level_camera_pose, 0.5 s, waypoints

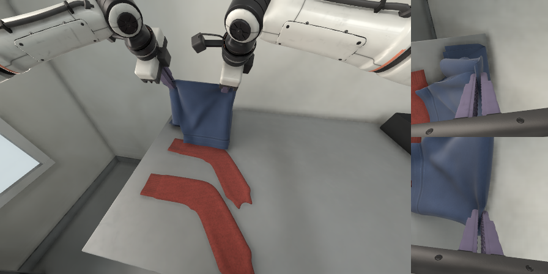R 70 199 467, 0 75 66, 19 -65 74, 7. L -126 199 504, 11 76 64, 15 -65 75, 7. Base. Head 6 43. Camera 441, 0 68 73, 100 0 0
R517550367500575566519435574007 L468550376511576564515435575007 B500500500 E500500

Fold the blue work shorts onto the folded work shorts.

R519562374499574567519434573007 L470562384513575565515434573005 E501500
